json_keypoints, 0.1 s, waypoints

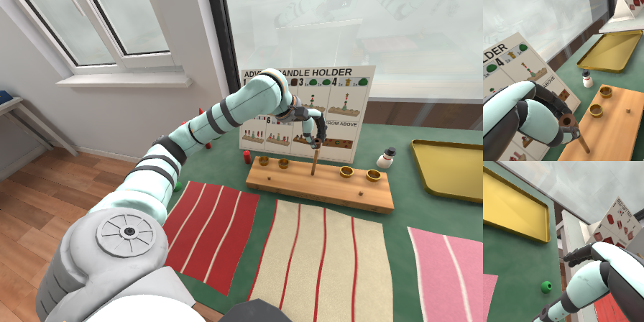R 610 -401 161, 0 0 -100, 97 -26 0, 81, tips 13 -10 103, 18 89 104, 3 90 105. L 555 186 173, -7 -39 -92, -99 15 1, 17, tips 13 -24 105, 17 -53 105, 3 -54 105. Base. Head 42 36. Camera 184 59 510, 44 54 -72, 65 -74 -16
{"right": {"points": [610.2, -400.2, 281.2, 561.9, -387.4, 161.0, 659.0, -413.7, 161.3], "thumb": [12.6, -10.4, 103.3], "index": [17.8, 89.0, 104.3], "middle": [3.4, 89.6, 105.3]}, "left": {"points": [563.5, 233.3, 282.7, 536.7, 188.8, 172.9, 573.4, 183.4, 172.4], "thumb": [12.6, -24.0, 104.7], "index": [17.2, -53.1, 104.9], "middle": [3.3, -54.3, 104.8]}, "base": [0.0, 0.0, 0.000], "head": [0.732, 0.630]}

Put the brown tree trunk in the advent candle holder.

{"right": {"points": [610.1, -400.7, 281.3, 561.5, -387.7, 161.3, 658.9, -412.9, 161.3], "thumb": [12.6, -10.3, 103.3]}, "left": {"points": [565.4, 229.8, 279.7, 545.6, 184.6, 169.7, 568.6, 181.2, 169.4], "thumb": [14.2, -37.3, 100.4], "index": [16.8, -44.7, 102.2], "middle": [3.6, -49.6, 103.1]}, "base": [0.1, 0.1, 0.000]}
